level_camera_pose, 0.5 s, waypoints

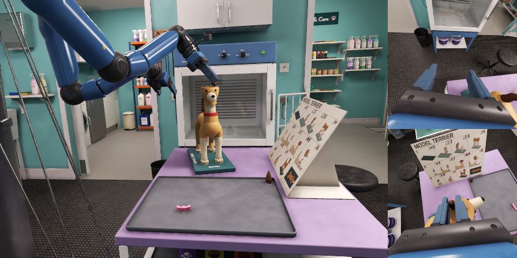R 79 38 1044, 63 77 -15, -23 -1 -97, 18. L -134 98 1294, 29 64 71, 93 0 -37, 73. Base. Camera 393, -1 22 98, 100 4 0
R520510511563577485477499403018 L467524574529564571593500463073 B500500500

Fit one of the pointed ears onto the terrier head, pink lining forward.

R520511511563577485478500403000 L467524573
